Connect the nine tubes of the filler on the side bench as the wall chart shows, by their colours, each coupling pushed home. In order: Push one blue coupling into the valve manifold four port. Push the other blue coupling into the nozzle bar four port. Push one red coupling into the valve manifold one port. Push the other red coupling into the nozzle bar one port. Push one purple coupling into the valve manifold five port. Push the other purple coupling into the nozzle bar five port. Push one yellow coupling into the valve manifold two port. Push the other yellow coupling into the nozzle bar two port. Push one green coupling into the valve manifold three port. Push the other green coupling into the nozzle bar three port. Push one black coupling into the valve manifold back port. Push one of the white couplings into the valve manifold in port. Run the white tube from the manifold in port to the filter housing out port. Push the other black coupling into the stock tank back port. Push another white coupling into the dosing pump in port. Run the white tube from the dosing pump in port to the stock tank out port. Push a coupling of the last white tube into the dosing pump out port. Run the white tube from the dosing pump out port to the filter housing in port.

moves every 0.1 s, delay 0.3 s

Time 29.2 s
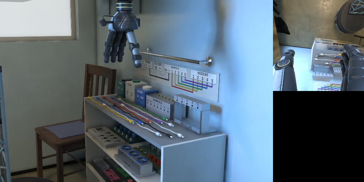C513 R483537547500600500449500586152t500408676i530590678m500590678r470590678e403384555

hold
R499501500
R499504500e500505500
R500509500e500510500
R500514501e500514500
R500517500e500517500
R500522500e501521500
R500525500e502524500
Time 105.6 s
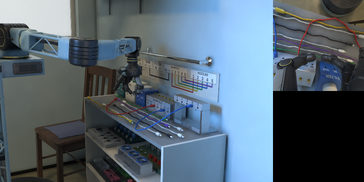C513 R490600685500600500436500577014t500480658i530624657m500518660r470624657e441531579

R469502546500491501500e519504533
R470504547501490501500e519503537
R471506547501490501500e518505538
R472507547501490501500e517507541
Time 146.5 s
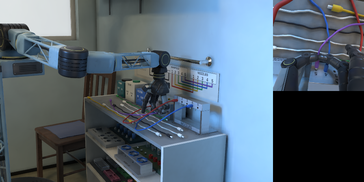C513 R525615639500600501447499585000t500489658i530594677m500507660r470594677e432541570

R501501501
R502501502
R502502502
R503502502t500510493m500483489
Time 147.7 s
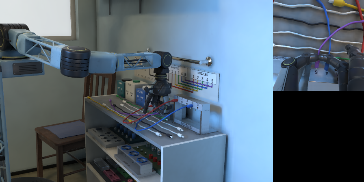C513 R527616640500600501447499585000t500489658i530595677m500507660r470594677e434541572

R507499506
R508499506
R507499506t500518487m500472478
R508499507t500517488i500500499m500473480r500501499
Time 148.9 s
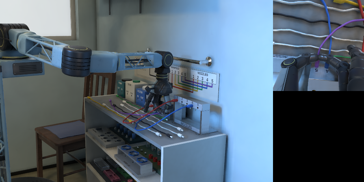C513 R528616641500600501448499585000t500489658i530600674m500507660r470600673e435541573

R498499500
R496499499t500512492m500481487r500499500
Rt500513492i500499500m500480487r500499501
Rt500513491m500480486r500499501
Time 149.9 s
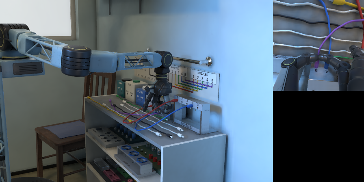C513 R528616640500600501447499585000t500489658i530604671m500506660r470604672e434540573

Rt500492500i500512490m500511500r500512491
R499500500t500494500m500508501r500509493
R499500502t500497500m500503501r500509493
Rt500499500
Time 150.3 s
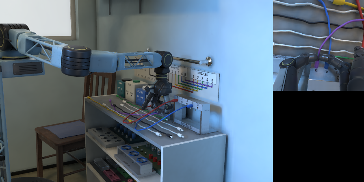C513 R528616640500600501447499585003t500485657i530618663m500511659r470615665e434540573

R498494502i500501499m500501501r500509492
R497482501r500509492
R491471500500499500500r500511491
R478466498500497500500m500499500r500510491e489485485
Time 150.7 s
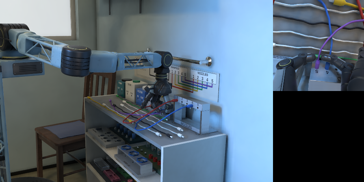C513 R528616640500600500448500585014t500480658i530624657m500517660r470617664e434540573

R466470501499494501500r500501499e484488481
R456480510499489501500r500498502e485491483
R452489522500485501500e488497488
R453494529500483501500e493498493
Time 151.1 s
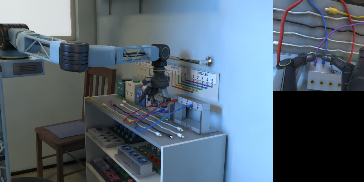C513 R523606640501600500446501584015t500480658i530625657m500518660r470627655e432535569

R456496534500481502500r500499501e500499500
R461499540500480502500e507502507
R466500545500480501500e513502513
R468502547500480501500e517501517
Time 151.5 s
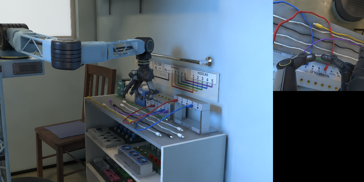C513 R504599648501600499430502571014t500480658i530625657m500517660r470626656e426532563

R470502548500479502500e520501521
R471502548501479502500e521503524
R472503549501480501500e522501526
R471503549500480501500e524501530
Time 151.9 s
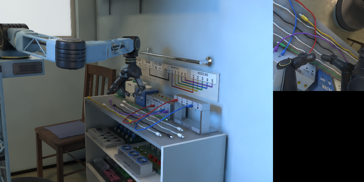C513 R488599667501600499412502547014t500480658i530625657m500517660r470625657e431532568

R472503549500481501500e524504533
R474504549501482501500e523505535
R474506549501483501500e523504538
R474508549500484501500e523506542
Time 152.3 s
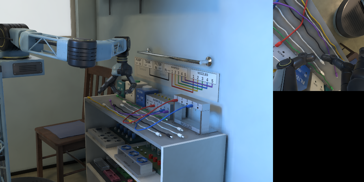C513 R476600688500600499402500517014t500480658i530625657m500517660r470625657e441533580

R476514546500486501500e520510541
R480525541501490501500e515515537
R485531531501495501500e509520528
R492529517501498501500e503519516
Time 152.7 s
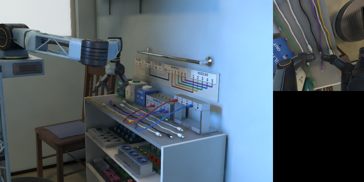C513 R465603710499600498400499491014t500480658i530625657m500517660r470625657e452534597

R498522507e499515506
R500511502
hold
hold
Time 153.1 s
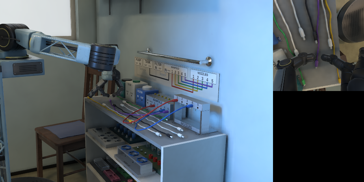C513 R459615724498600498402497481014t500480658i530625657m500517660r470625657e457541610

hold
R499501508
R498503517
R498507518500500499500
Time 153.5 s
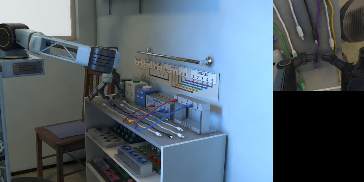C513 R458618724498600499402498481014t500480658i530625657m500517660r470625657e456543610

R498510515
R499512509
R499512505
R499509502e498510499
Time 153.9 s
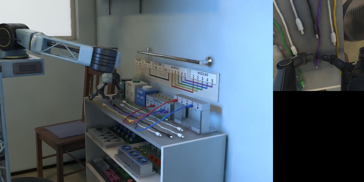C513 R458619730498600499402498481014t500480658i530625657m500517660r470625657e458544615

R500506501e498509499
R500503501e500502500
hold
Rt500501500
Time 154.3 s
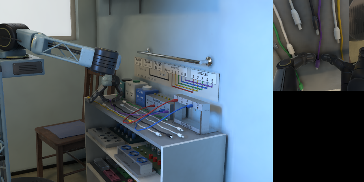C513 R458624733499600499402498481014t500480658i530625657m500517660r470625657e459547618

Rt500502500m500498500
Rt500505500m500495500
Rt500505500m500495500
Rt500504500m500495500
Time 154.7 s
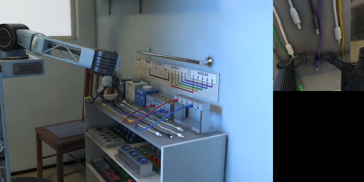C513 R458625733499600499402499481014t500480658i530625657m500517660r470625657e459547618

Rt500504500m500495500
Rt500504500m500495500
R500498500t500504500m500494500
R500488500t500505499m500494499
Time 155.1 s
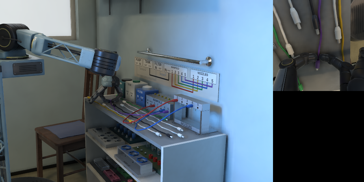C513 R458625733499600499402499481003t500485658i530625657m500511660r470625657e459547618

R500474500t500501499m500497498
R500459498501500500500t500509494i500496503m500486491r500498502e502481496
R501450497501501500500t500515489i500493506m500476482r500494505e502477494
R503447494501502500500t500520486i500492506m500470476r500491508e502473494
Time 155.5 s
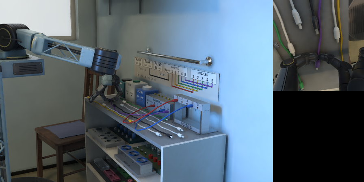C513 R458621733499600499402499481000t500486659i530625657m500509662r470625657e459546618

R503446493501502500500i500492506m500472478r500492506e501472491
R504446491502503501500t500518488i500492506m500473479r500492506e499473490
R505447489502504501500i500492505r500492506e497475486
R506448487502505500500i500492505r500492505e496476486
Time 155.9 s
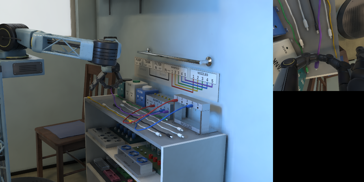C513 R458600731499600501401500483000t500489657i530617663m500506659r470618663e460536616

R507448485503505500500i500492505r500492505e494474482
R509450481504506500500i500492504
R512451476505507500500i500492504r500494504
R514456472506508500500i500493504e484490466
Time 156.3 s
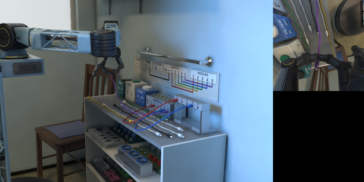C513 R461576726500600505401500489000t500489657i530608669m500506659r470608670e459525610

R516459468507508500500r500497502e482498466
R517462465507509500500i500495503r500500499e479499462
R518464462507510500500e477496463
R519468460507510500500r500499500e475498463
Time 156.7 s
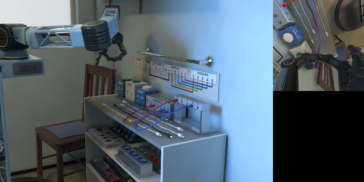C513 R466556715502599514400502500000t500489657i530599674m500506659r470602674e453516597

R520471459507510500500r500495502e474501464
R521475457506511500500e475504468
R521480458505511500500t500516489m500474481r500495502e476502472
R513489473r500497501e485501483
